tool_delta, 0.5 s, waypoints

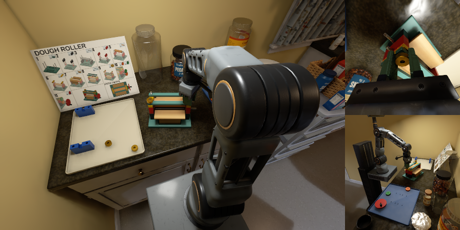R 72 457 454, 0 100 0, -55 0 -84, 25. Base. Camera 602, 0 78 63, 100 0 0

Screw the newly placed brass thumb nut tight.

R500500501500500566512 B500500500
